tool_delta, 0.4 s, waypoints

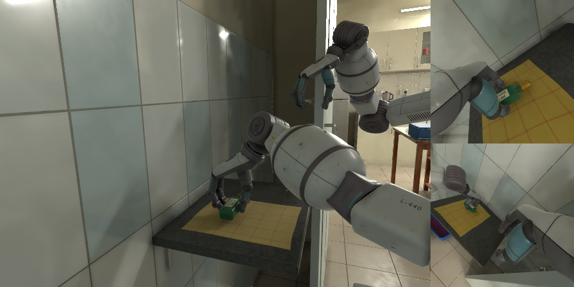R 338 41 928, 0 100 0, -99 0 11, 48, tips 21 24 153, 34 92 155, 9 92 154. L 35 314 739, 0 100 0, 91 0 -41, 36, tips 22 -27 153, 34 -84 155, 9 -84 155. Base. Camera 356, -1 17 98, 100 4 0

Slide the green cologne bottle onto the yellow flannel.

R500500500500500500501t499500500i500500499m500500500 L506504508500500501485t503476494i499513497m499512496 B500500500
